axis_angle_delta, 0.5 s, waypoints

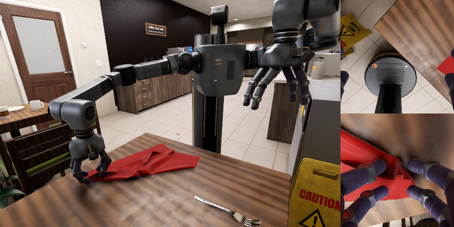R 497 -712 775, -11 -6 -99, 44 -90 0, 29, tips 22 -24 176, 22 24 176, -22 24 175, -22 -24 176. L 614 -60 1043, 0 0 -100, 0 -100 0, 151, tips 22 88 176, 22 -88 176, -22 -88 176, -22 88 176. Camera 1090 -485 1194, -94 14 -32, 16 99 -4

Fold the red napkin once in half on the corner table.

right position: -1.0 1.5 5.0; rotation: -0.02 -0.01 -1.00 3.7; gripper: 2.9; thumb: 0.0 0.0 0.1; index: 0.0 0.1 0.0; middle: 0.0 0.0 0.0; ring: 0.0 0.0 0.0
left position: -3.1 -4.1 -3.5; rotation: -0.09 0.41 0.91 2.9; gripper: 12.0; thumb: 0.0 -1.6 0.0; index: 0.0 2.1 0.0; middle: 0.0 2.1 0.0; ring: 0.0 -2.1 0.0
